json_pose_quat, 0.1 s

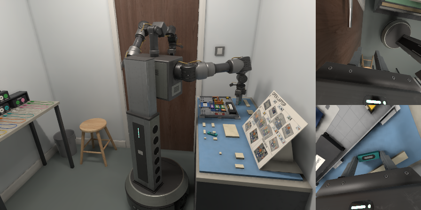R 571 -467 830, 0 0 -100, 100 -4 0, 66. L 537 160 1123, 0 1 -100, -93 -37 -1, 38. Base. Camera -1061 -849 1509, 73 55 -40, 59 -81 -4
{"right": {"position": [0.571, -0.467, 0.830], "rotation": [0.001, 0.720, 0.693, 0.000], "gripper": 0.066}, "left": {"position": [0.537, 0.160, 1.123], "rotation": [0.003, -0.826, 0.563, 0.000], "gripper": 0.038}, "base": [0.000, 0.000, 0.000]}

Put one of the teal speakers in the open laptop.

{"right": {"position": [0.572, -0.467, 0.830], "gripper": 0.054}}
